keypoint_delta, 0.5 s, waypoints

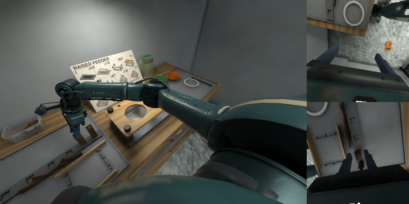R -340 425 271, -23 94 -24, -72 0 69, 37. L -462 256 -137, 0 100 1, 69 1 -72, 110. Base. Head -34 42. Camera 534, 0 67 74, 100 0 0

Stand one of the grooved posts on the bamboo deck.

R500526500472500525526500475 L500500500 B500500500
